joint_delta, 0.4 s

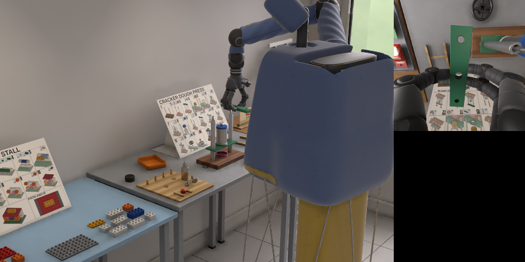R joints 120 48 -127 110 -70 13 55, 720 -352 944, 0 0 -100, -4 100 0, 28, tips 0 -27 158, 15 23 159, -15 24 159. Torso joints 652. Base. Camera -1339 1729 1815, 71 -63 -32, -66 -75 0

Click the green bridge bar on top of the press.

R548479507550493536251485t500512494i500490496m500490496 B500500500
